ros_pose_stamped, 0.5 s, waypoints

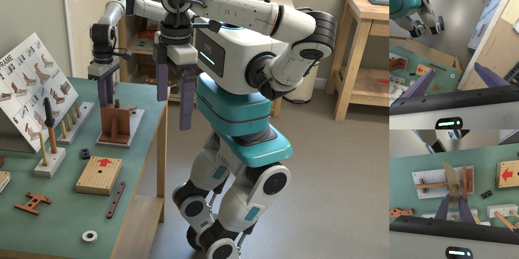R 436 -186 119, -1 0 -100, 71 71 0, 28. L 408 345 379, 0 0 -100, 0 100 0, 128. Base. Camera 742 1130 864, -38 -76 -53, -91 42 6
right_pose: {position: {x: 0.4362, y: -0.1856, z: 0.1186}, orientation: {x: -0.384, y: -0.923, z: -0.001, w: 0.003}}
right_gripper: {position: 0.0276}
left_pose: {position: {x: 0.4079, y: 0.3451, z: 0.3789}, orientation: {x: 0.000, y: 1.000, z: 0.000, w: 0.000}}
left_gripper: {position: 0.1280}
base: {forward: 0.0000, left: 0.0000, turn_left: 0.000}

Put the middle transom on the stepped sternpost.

right_pose: {position: {x: 0.4363, y: -0.1857, z: 0.1113}, orientation: {x: -0.384, y: -0.923, z: -0.001, w: 0.003}}
right_gripper: {position: 0.0376}
